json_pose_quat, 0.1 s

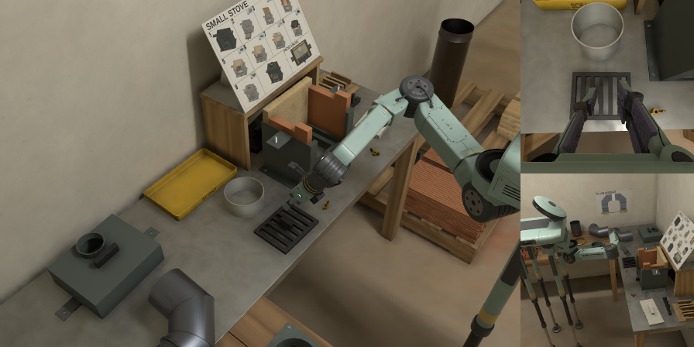R 707 202 119, 50 -2 -86, -3 -100 0, 34. Base. Camera 81 1020 1266, 48 -52 -71, -76 -65 -4
{"arm": {"position": [0.707, 0.202, 0.119], "rotation": [0.006, 0.965, -0.012, 0.260], "gripper": 0.034}, "base": [0.000, 0.000, 0.000]}

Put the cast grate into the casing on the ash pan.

{"arm": {"position": [0.703, 0.214, 0.097], "rotation": [0.005, 0.966, -0.013, 0.257]}}
